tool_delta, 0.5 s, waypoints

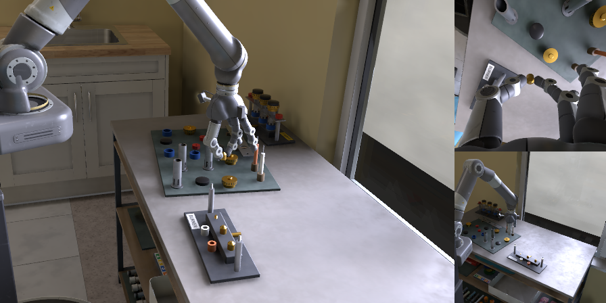R 25 602 1315, 0 100 1, 69 -1 72, 13, tips 0 -19 175, 30 98 175, 0 17 178, -30 98 175. Base. Camera 759, 3 42 91, 100 -6 0

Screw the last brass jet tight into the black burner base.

R424408512502500463487t500508497i500498501m500488495r500497502 B500500500
